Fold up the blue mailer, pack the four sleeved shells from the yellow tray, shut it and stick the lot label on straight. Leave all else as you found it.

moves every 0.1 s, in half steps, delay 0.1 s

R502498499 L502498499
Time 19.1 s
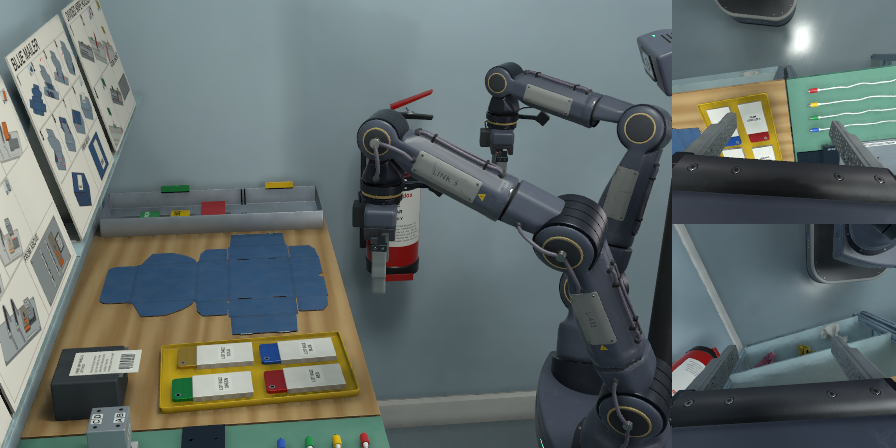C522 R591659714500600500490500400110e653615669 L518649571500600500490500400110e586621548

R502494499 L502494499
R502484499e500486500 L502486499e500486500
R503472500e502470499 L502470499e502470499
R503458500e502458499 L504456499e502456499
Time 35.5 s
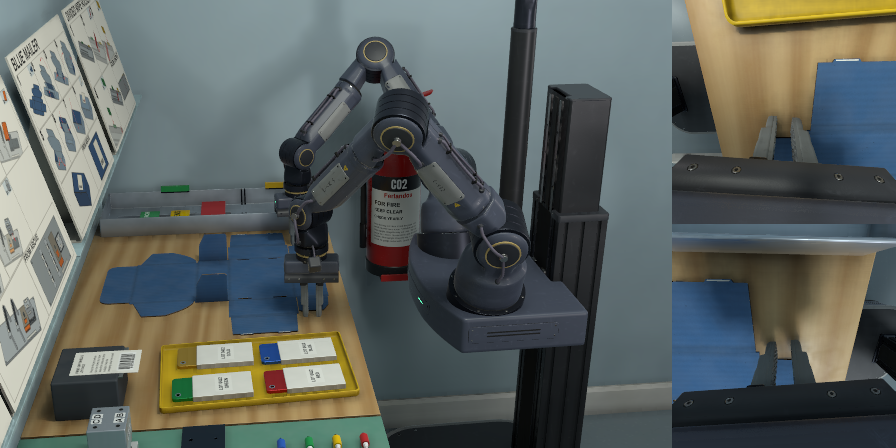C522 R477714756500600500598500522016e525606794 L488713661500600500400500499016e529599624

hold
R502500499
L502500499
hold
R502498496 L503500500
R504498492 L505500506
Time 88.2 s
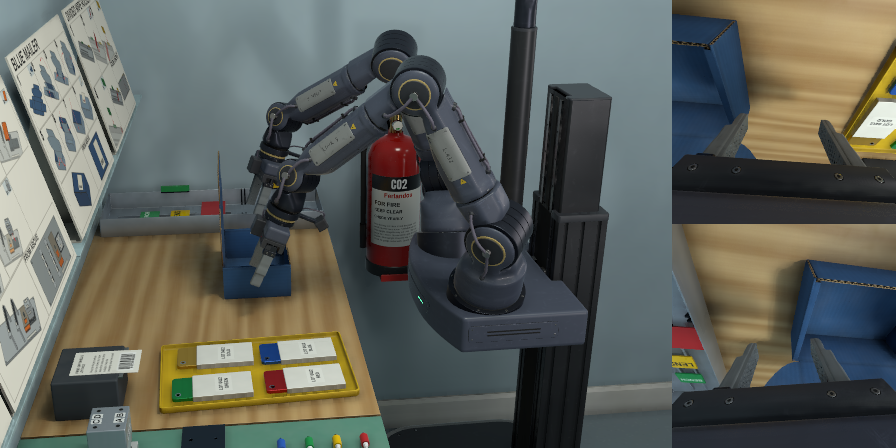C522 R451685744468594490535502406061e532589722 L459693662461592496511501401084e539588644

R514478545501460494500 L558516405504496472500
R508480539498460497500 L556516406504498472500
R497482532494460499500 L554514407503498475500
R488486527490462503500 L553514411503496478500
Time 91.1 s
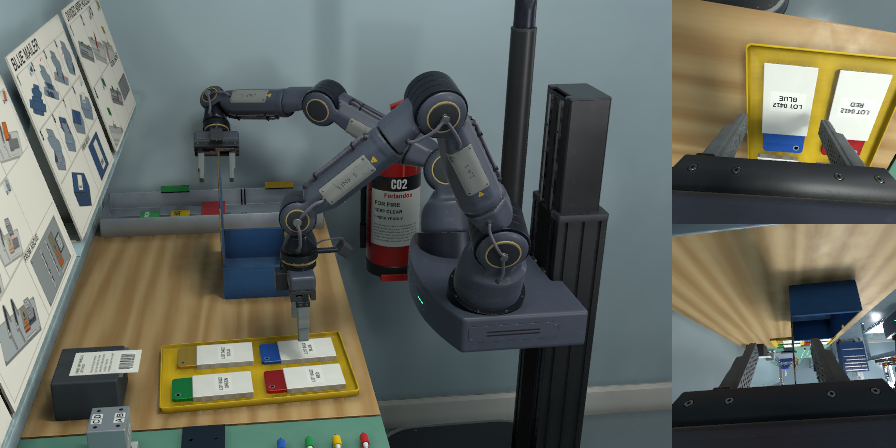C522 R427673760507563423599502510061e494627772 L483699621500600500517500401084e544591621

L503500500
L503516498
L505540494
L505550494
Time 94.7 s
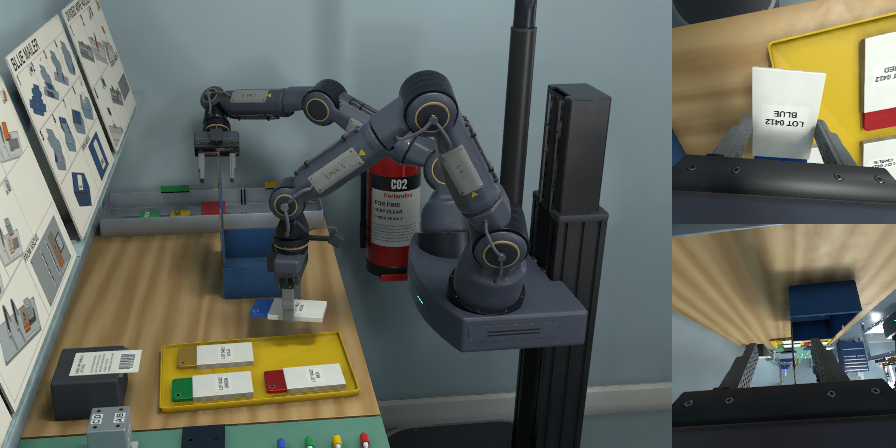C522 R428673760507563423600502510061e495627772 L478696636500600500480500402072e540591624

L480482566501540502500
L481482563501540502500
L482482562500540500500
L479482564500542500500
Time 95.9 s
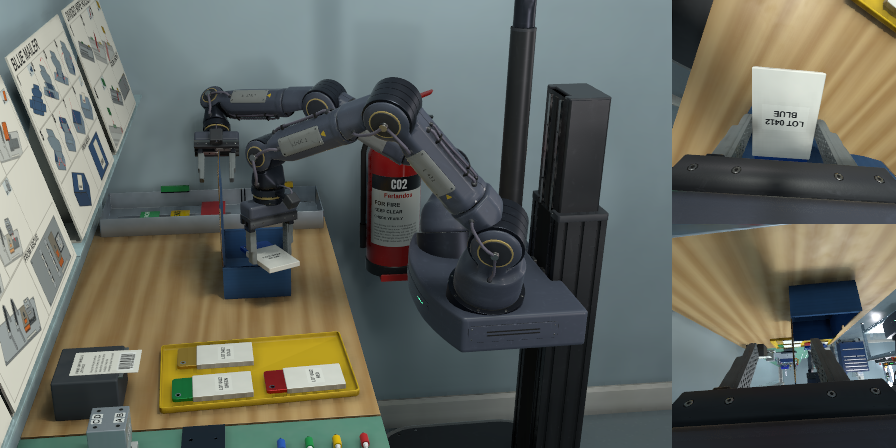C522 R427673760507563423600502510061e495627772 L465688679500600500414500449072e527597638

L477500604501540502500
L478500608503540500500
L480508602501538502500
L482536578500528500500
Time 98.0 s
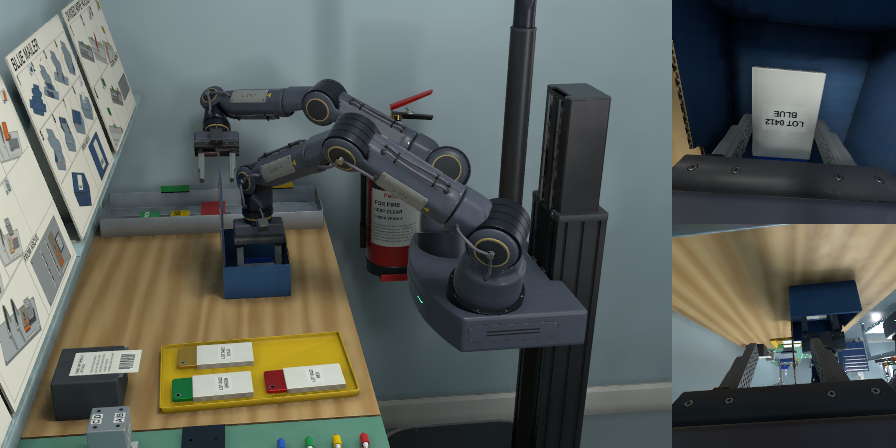C522 R427673760507563423600502510061e495627772 L457713709500600500401500487072e509619661

hold
L502500499500500500514
L502500499500500500513
hold
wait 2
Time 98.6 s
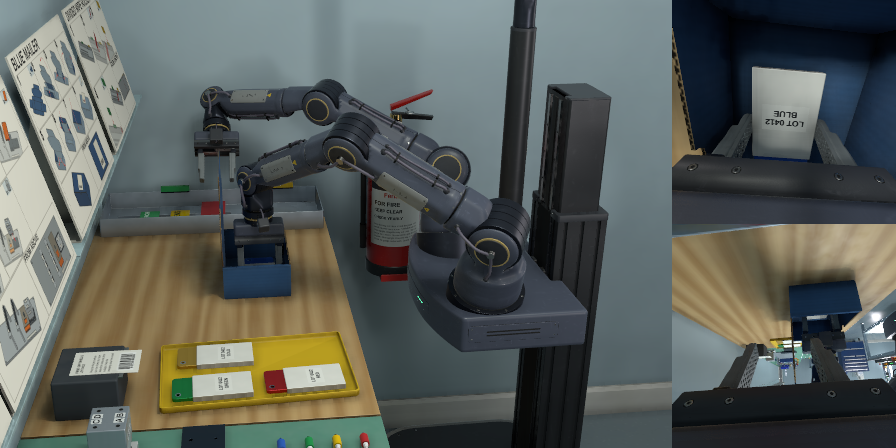C522 R427673760507563423600502510061e495627772 L457713709500600500401500487081e509619661

L502498499
L502488499
L502458499
L502424499
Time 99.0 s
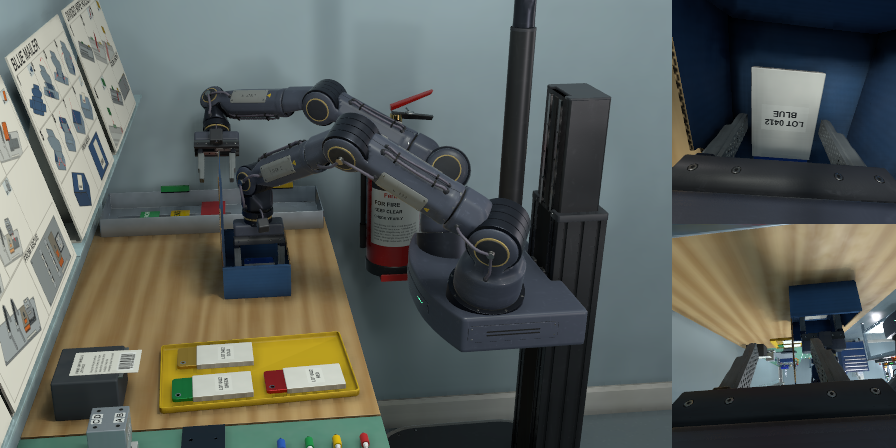C522 R427673760507563423600502510061e495627772 L457712709501600500401501487085e509619661

L502402499
L505400491500498500500
L512422460500490500500
L521454426500480500500
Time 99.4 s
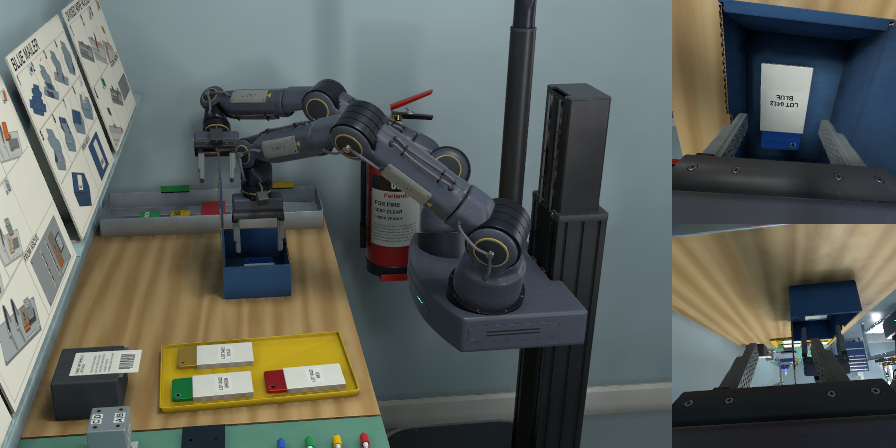C522 R427673760507563423600502510061e495627772 L457695709500600500401500487085e513612659

L527478401500474500500
L529488391500472500500
L529494391500470500500
L531496390500468500500
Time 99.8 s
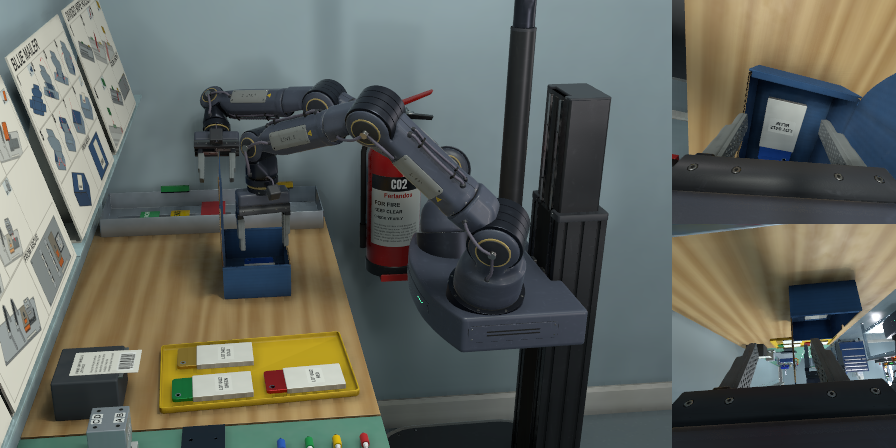C522 R427673760507563423599502510061e495627772 L462688691500600500404500471085e520602646

L531500393500466500500
L530502395500464500500
L528506400499462498500
L528508405499462498500
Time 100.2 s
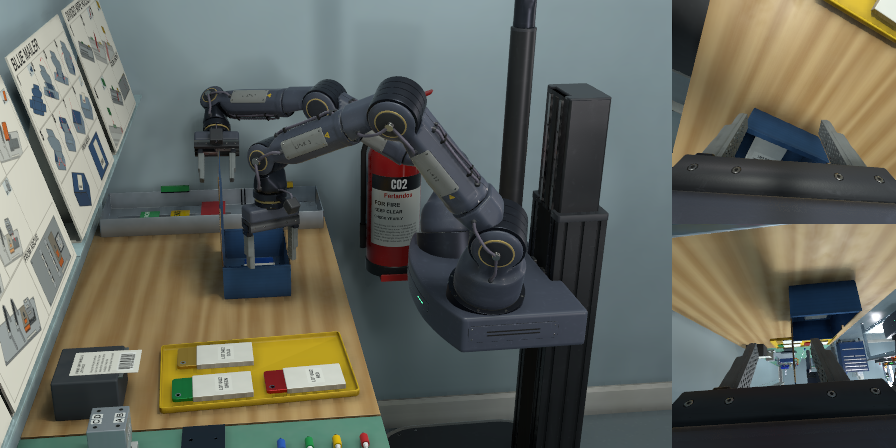C522 R427673760507563423599502510061e495627772 L468689666500600500416500446085e531595632

L525510412500462500500
L525510418500462500500
L525510418500460500500
L525510418500460500500
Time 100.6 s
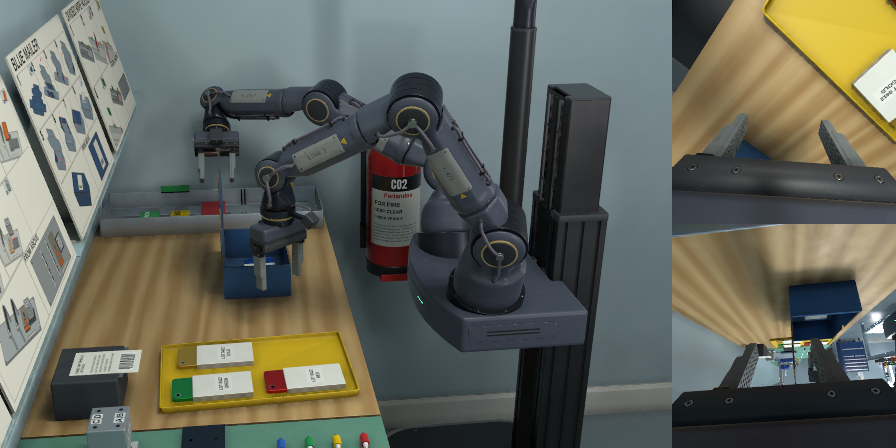C522 R427673760507563423599502510061e495627772 L472691651500600500432500427085e536593627

L526512416500460500500
L526512416500462500500
L525512418500462500500
L523512416500460500500
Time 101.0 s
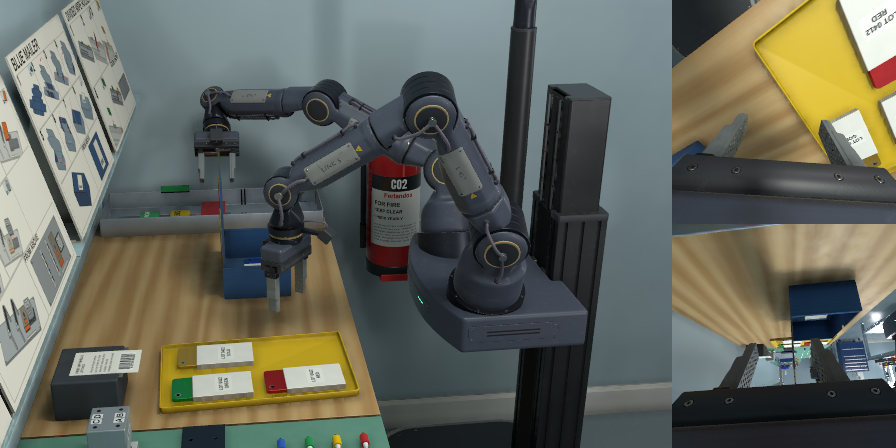C522 R427673760507563423600502510061e495627772 L477693634500600501454500411085e542591622

L525510418500462500500
L525510418500462500500
L526512419499462498500
L525512418499460498500
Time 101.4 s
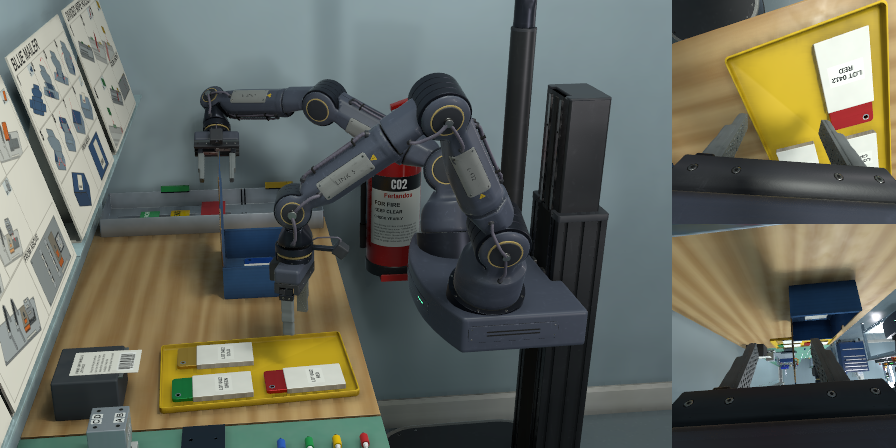C522 R428673760507563423600502510061e495627772 L482696617500600501480501402085e546591617

L522510427498466501500
L520508434498468501500
L517508444500472500500
L515506451500478500500
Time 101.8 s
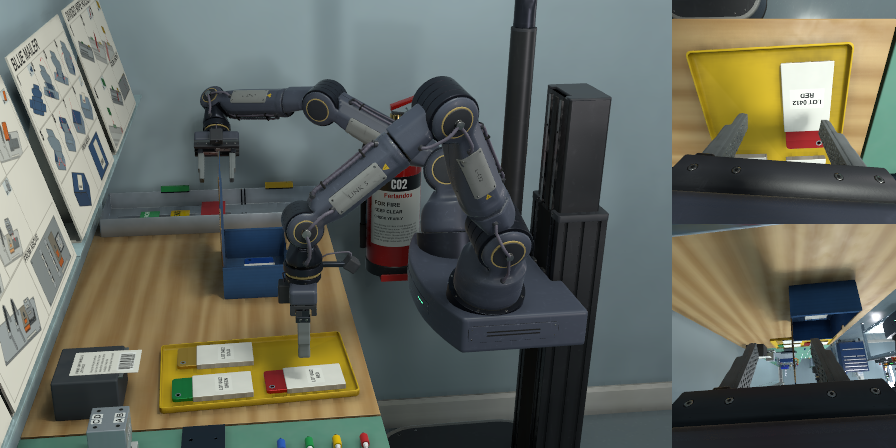C522 R428673760507563423600502510061e495627772 L486698602500600500506500400085e547591614

L511504471500488500500
hold
hold
hold
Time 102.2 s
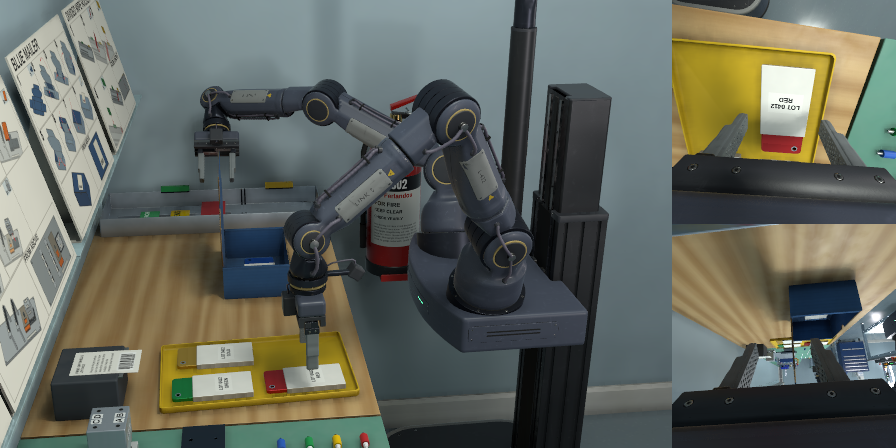C522 R428673760507563423600502510061e495627772 L488699595500600501516500401085e548592613

hold
hold
L501500502
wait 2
L500502500
L500524497
L500548497
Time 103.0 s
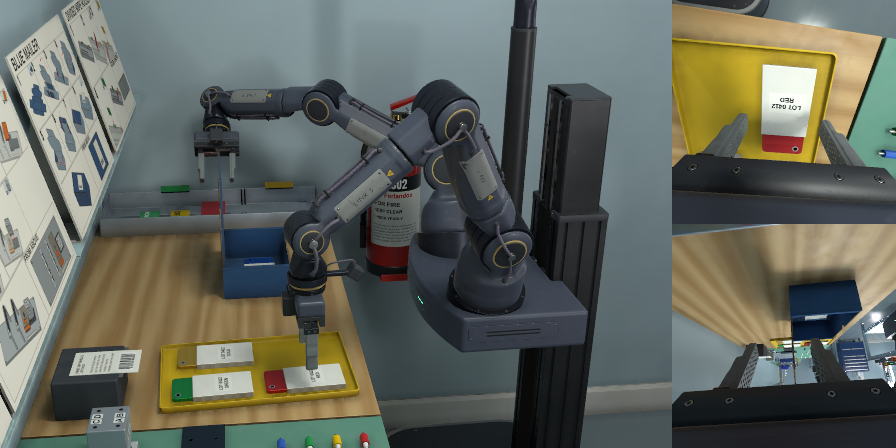C522 R428673760507563423600502510061e495627772 L488701595500600500516500401085e546593612

L502550496
L502540499
L503530500
L503526500
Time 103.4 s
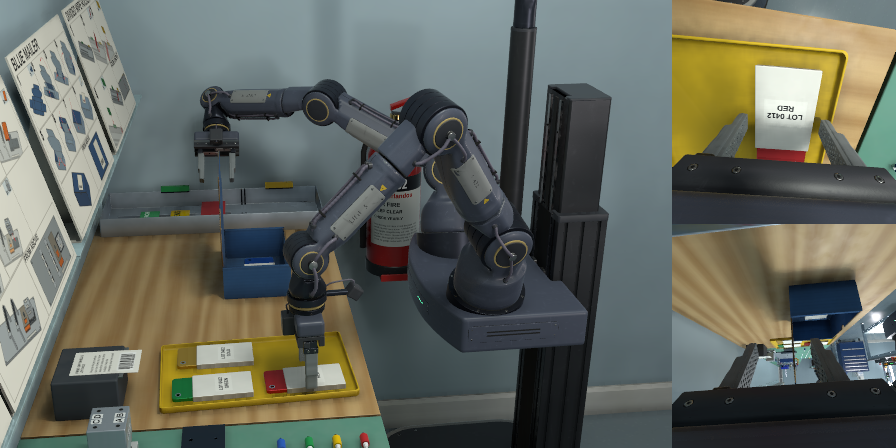C522 R427673760507563423600502510061e495627772 L488709595500600500516500401085e542596611

L502516499
hold
hold
hold
hold
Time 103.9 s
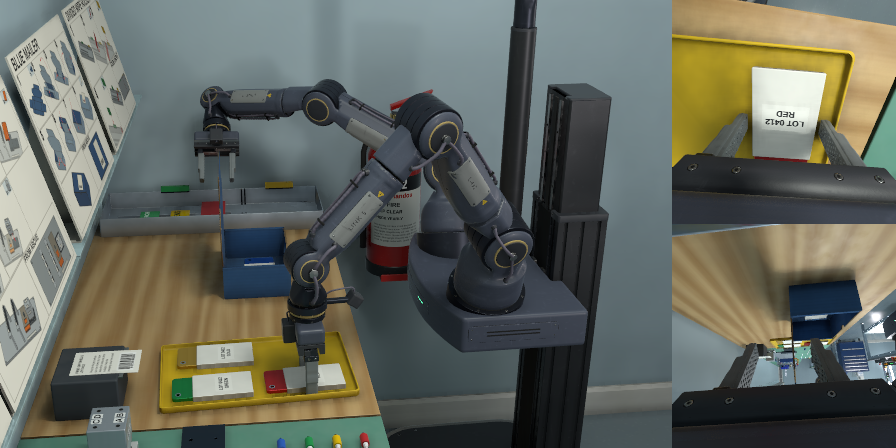C522 R428673760507563423600502510061e495627772 L488712595500600500516500401085e540597610

L501498502500500500493
hold
hold
hold
L502498499500500500493
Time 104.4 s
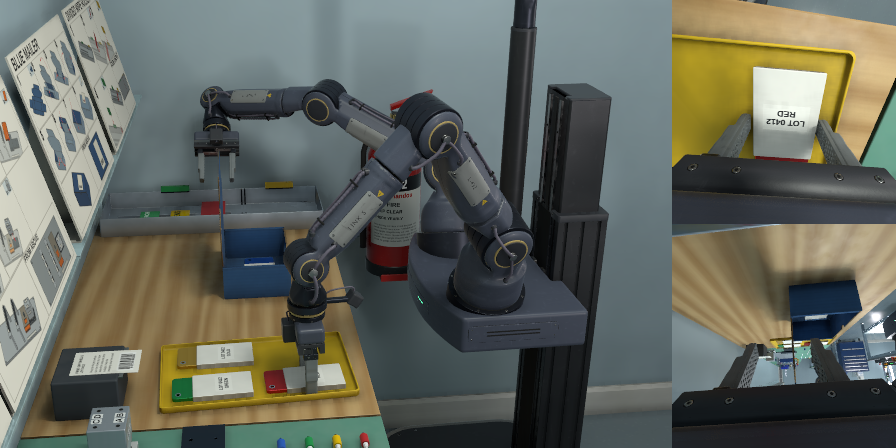C522 R427673760507563423600502510061e495627772 L488712595500600500516500401078e540597610

hold
L502498499500500500493
hold
L503494500
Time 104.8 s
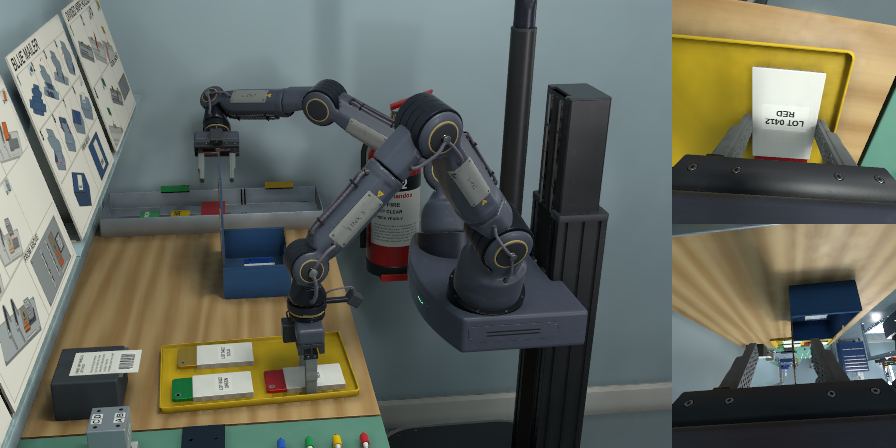C522 R427673760507563423600502510061e495627772 L488712595501600500516500401072e540597610

L501474502
L501450504
L496438521498508501500
L491442540500520500500
